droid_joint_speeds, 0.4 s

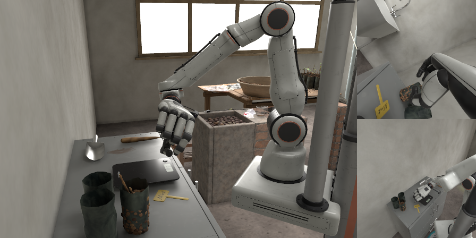R joints -20 4 126 -79 -105 52, 313 353 944, -6 65 -76, -76 47 46, 18, tips 24 39 155, 24 94 156, 9 62 105, -14 57 94, -31 55 85. Torso joints 384. Camera -86 990 1297, 48 -82 -30, -87 -50 -1

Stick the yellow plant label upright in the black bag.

[-0.08, 0.18, -0.31, -0.29, 0.23, 0.72, 0.87, 0.000, 0.000, 0.000, 0.000, 0.000, 0.000, 0.000, 0.000, 0.000, 0.000, 0.000, 0.000, 0.000, 0.000, 0.000, 0.000]
